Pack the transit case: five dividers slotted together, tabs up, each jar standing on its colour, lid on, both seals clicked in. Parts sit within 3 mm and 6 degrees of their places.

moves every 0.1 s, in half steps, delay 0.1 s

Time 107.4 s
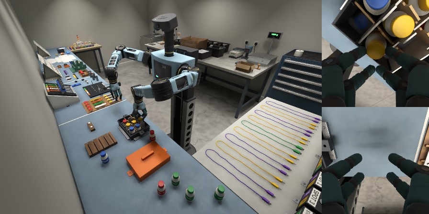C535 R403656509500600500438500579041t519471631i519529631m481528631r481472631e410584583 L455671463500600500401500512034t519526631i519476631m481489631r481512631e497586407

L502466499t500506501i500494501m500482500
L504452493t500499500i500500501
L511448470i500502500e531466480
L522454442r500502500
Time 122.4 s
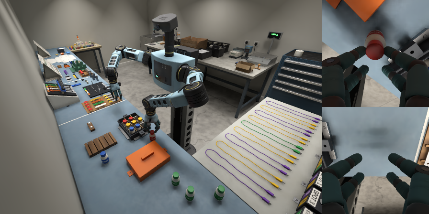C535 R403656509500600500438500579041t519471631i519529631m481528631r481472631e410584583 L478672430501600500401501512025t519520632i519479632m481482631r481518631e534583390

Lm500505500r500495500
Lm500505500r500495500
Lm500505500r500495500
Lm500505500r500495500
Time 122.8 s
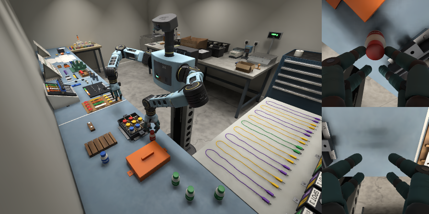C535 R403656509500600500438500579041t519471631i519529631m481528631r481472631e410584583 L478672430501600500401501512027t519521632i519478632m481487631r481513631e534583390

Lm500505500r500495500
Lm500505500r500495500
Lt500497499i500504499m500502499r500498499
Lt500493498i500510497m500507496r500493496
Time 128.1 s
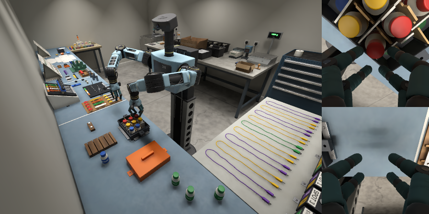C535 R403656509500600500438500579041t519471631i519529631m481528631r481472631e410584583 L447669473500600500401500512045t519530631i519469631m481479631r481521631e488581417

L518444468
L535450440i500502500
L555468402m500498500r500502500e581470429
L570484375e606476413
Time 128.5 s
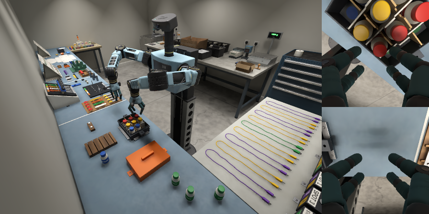C535 R403656509500600500438501579041t519471631i519529631m481528631r481472631e410584583 L450662467499600500401499512043t519529631i519470631m481472631r481528631e493577413

L580494357e626486411
L583498352e639494417
L586500351e650500429
L586500349e656508443
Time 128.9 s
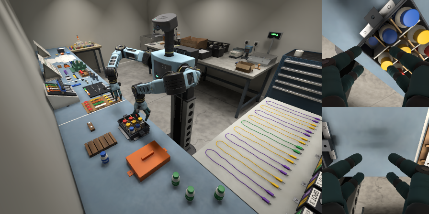C535 R403656509500600500438500579041t519471631i519529631m481528631r481472631e410584583 L464660442499600500401499512043t519529631i519470631m481471631r481529631e518574396

L586500349e662522456
L586500349501500498500e667546468
L586500349e667562482
L586502349e653562499
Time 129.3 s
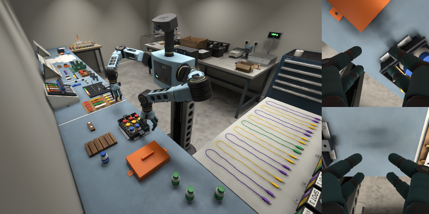C535 R403656509500600500438501579041t519471631i519529631m481528631r481472631e410584583 L477660418499600501401499512043t519529631i519470631m481471631r481529631e545580390

L587502347e632552513
L586502349e612542522
L587500347e597540526
L587502347
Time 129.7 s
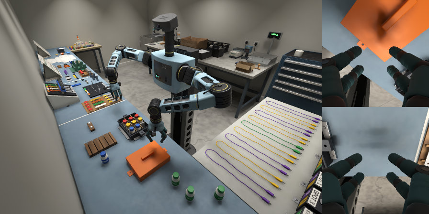C535 R404656509500600500438500579041t519471631i519529631m481528631r481472631e410584583 L489660396499600501401499512043t519529631i519470631m481471631r481529631e561586392

L587502347
L586502349
L583506354
L577514367
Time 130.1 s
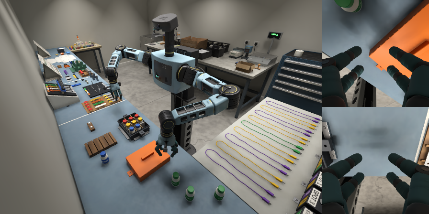C535 R404656509500600500438500579041t519471631i519529631m481528631r481472631e410584583 L504661369499600501401499512043t519529631i519470631m481471631r481529631e574591397

L560524395
L541532429
L522526463
L511516485
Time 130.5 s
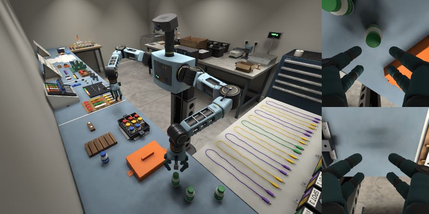C535 R404656508500600500438500579041t519471631i519529631m481528631r481472631e410584583 L511664356499600501401499512043t519529631i519470631m481471631r481529631e574592397

hold
hold
hold
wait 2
L499498502
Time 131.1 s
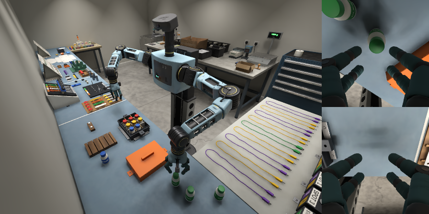C535 R404656509500600500438500579041t519471631i519529631m481528631r481472631e410584583 L512666354500600500401500512043t519529631i519470631m481471631r481529631e573592396

L499498504
hold
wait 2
L499514504t500495500i500505500m500504500r500495500
L499530504
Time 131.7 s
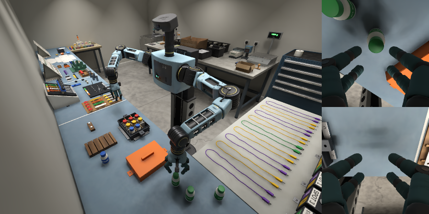C535 R404656509500600500438500579041t519471631i519529631m481528631r481472631e410584583 L512666354500600500401500512043t519529631i519471631m481471631r481529631e573592396

L499536504t500495500i500505500m500504500
L499530502498498499500t500495500i500505500m500504500r500496500
L499518502t500495500i500505500m500504500r500496500
L501510502t500495500i500505500m500504500r500496500
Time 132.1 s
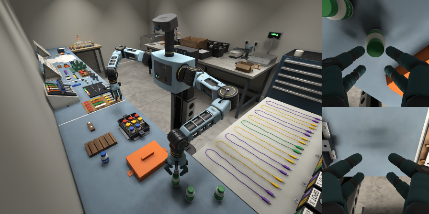C535 R404656509500600500438500579041t519471631i519529631m481528631r481472631e410584583 L511671355500600500401500511029t519522631i519477631m481476631r481523631e572593395

L501504502500500500500t500495500i500505500m500504500r500496500
Lt500500499i500500499m500504501r500496501
Li500500499m500504500r500496500
Lt500501500m500505500r500495500
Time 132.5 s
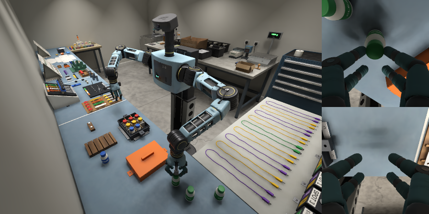C535 R404656509500600500438500579041t519471631i519529631m481528631r481472631e410584583 L511672355500600500401500511026t519520631i519478631m481481631r481519631e572593395

Lm500505500r500495500
Lt500501500i500499500m500505500r500495500
Lm500505500r500495500
Lm500505500r500495500
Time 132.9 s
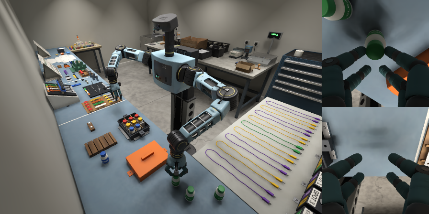C535 R404656509500600500438500579041t519471631i519529631m481528631r481472631e410584583 L511672355500600500401500511028t519522631i519477631m481486631r481513631e572593395

Lm500505500r500495500
Lm500505500r500495500
Lm500505500r500495500
Li500501500m500501499r500499499
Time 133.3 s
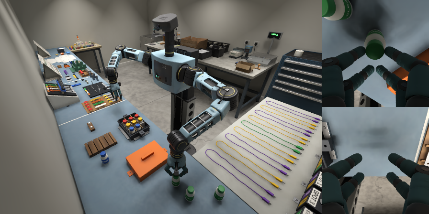C535 R404656509500600500438500579041t519471631i519529631m481528631r481472631e410584583 L511672355500600500401500511029t519522631i519477631m481492631r481507631e572593395

Lt500495499i500508498m500507497r500493497
Lt500496500i500504500m500503500r500497500
Lt500501500i500499500m500501500r500499500
Lt500497499i500506498m500506497r500494497
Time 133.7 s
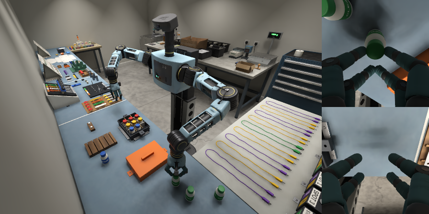C535 R404656509500600500438500579041t519471631i519529631m481528631r481472631e410584583 L511672355500600500401500511026t519520631i519478631m481493631r481506631e572593395

Lt500493498i500513496m500512494r500488494
Lt500490497i500516495m500516492r500484492
L501494502m500515492r500485492
L501478502t500490497i500515495m500515492r500484492
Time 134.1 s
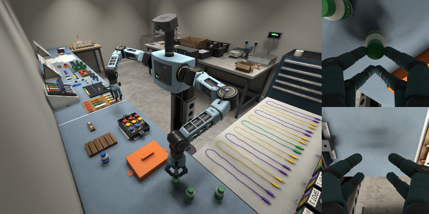C535 R404656509500600500438500579041t519471631i519529631m481528631r481472631e410584583 L511672355500600500401500511024t519520630i519480630m481494631r481505631e572593395

L501452502
L499416504
L493388510r500485492
L479380527
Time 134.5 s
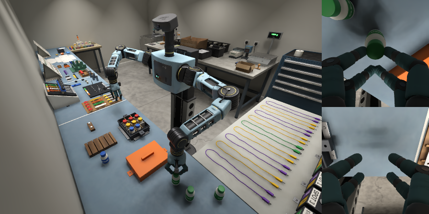C535 R404656508500600500438500579041t519471631i519529631m481528631r481472631e410584583 L511666355500600500401500511023t519519630i519480630m481494631r481505631e573592396

L461392551
L437424583e483480495
L416454608e467474486
L402478627e452472479
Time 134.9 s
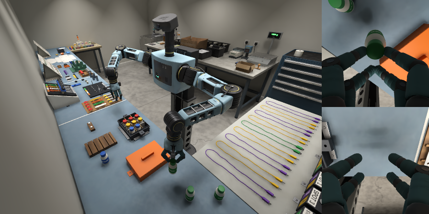C535 R404656509500600500438500579041t519471631i519529631m481528631r481472631e410584583 L506649361500600499401500511023t519519630i519480630m481494631r481505631e574590397

L396492635e434468476
L394498639e418464475
L394500639
L394500639
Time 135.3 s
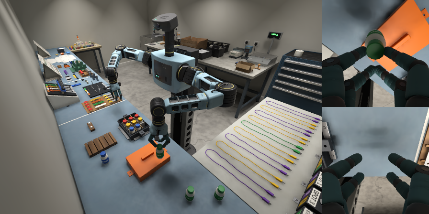C535 R404656509500600500438500579041t519471631i519529631m481528631r481472631e410584583 L490647381500600499401500511023t519519630i519480630m481494631r481505631e565586393

L394498641
L392500640
L392500640
L392500640e352474517
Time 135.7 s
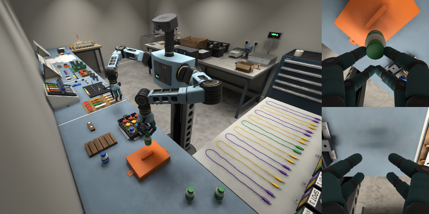C535 R404656509500600500438500579041t519471631i519529631m481528631r481472631e410584583 L472646402501600499401501511023t519519630i519480630m481494631r481505631e547580390

L394500641e350476531
L394500641e350480546
L394500641
L392500640
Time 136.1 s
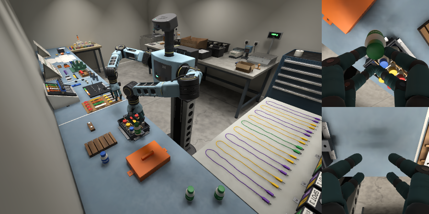C535 R403656509500600500438500579041t519471631i519529631m481528631r481472631e410584583 L453646427501600499401501511023t519519630i519480630m481494631r481505631e517575396

L392500640
L394500641
L396500640
L404502629
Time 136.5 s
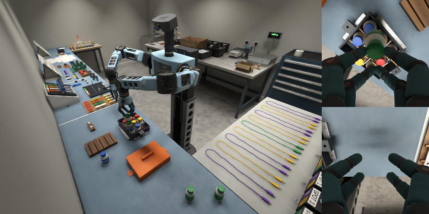C535 R403656509500600500438500579041t519471631i519529631m481528631r481472631e410584583 L437646446501600500401501511023t519519630i519480630m481494631r481505631e500576406

L418506611
L442516579
L466524548
L487520523
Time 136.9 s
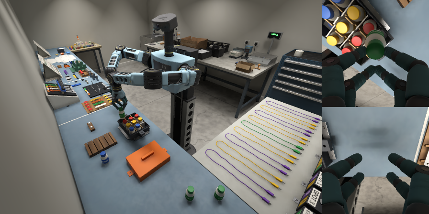C535 R403656509500600500438500579041t519471631i519529631m481528631r481472631e410584583 L422648466501600500401501511023t519519630i519480630m481494631r481505631e484580424

hold
L501504502
L502500501499500502500
hold
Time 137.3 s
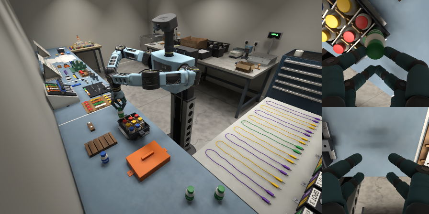C535 R403656509500600500438500579041t519471631i519529631m481528631r481472631e410584583 L421650467500600500401500511023t519519630i519480630m481494631r481505631e483581425

hold
L502504501
L502512501
L500528500
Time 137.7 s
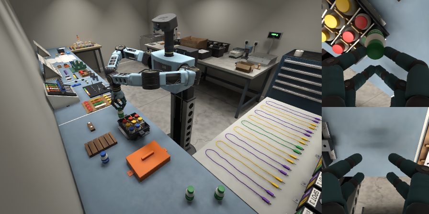C535 R403656509500600500438500579041t519471631i519529631m481528631r481472631e410584583 L421650467500600500401500511023t519519630i519480630m481494631r481505631e483581425

L500544500
L502554501
L504560501
L504562499
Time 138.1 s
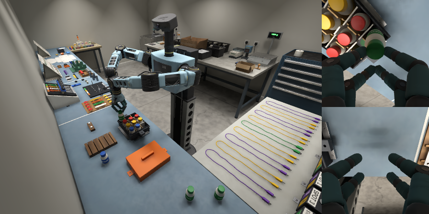C535 R403656509500600500438500579041t519471631i519529631m481528631r481472631e410584583 L420659468500600500401500511023t519519630i519480630m481494631r481505631e482585426

L504562499
L502556499
L502546501
L502532501
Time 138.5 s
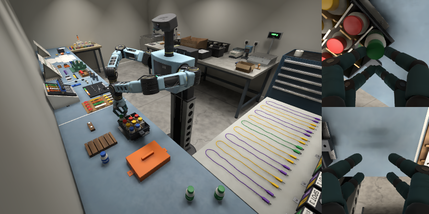C535 R403656509500600500438500579041t519471631i519529631m481528631r481472631e410584583 L420667467500600500401500511023t519519630i519480630m481494631r481505631e482589427

L504520501
L504510499
hold
hold
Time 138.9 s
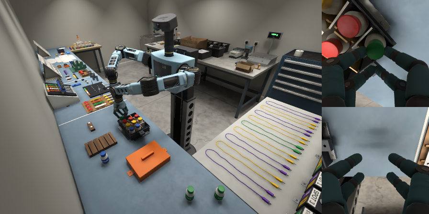C535 R403656509500600500438500579041t519471631i519529631m481528631r481472631e410584583 L420671468500600500401500511023t519519630i519480630m481494631r481505631e481592427

hold
hold
hold
L502500499
L505500497
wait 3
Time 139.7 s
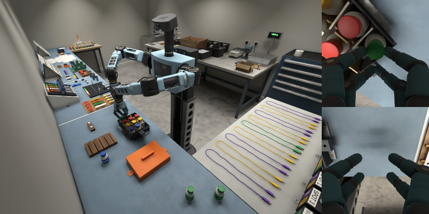C535 R403656509500600500438500579041t519471631i519529631m481528631r481472631e410584583 L421671467500600500401500511023t519519630i519480630m481494631r481505631e481592427

hold
L502498499t500495499i500507498m500507497r500493497
Lt500501500i500499500m500499500r500501500
Lt500502500i500498500m500498500r500502500
L502496501t500504500i500496500m500496500r500504500
L502492501t500512500i500488500m500482500r500518500
L504482501m500480500r500521500
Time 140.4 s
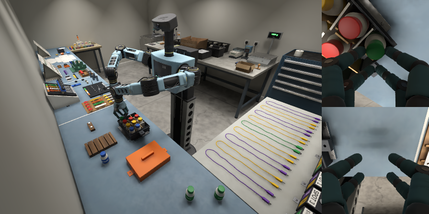C535 R403656509500600500438500579041t519471631i519529631m481528631r481472631e410584583 L420671467500600500401500511035t519525631i519475631m481487631r481512631e481592427

L504466499t500505500i500495500
L509450492t500499501i500501501
L525446474t500498500i500502500m500496500e520460469
L543452448i500502500r500502500
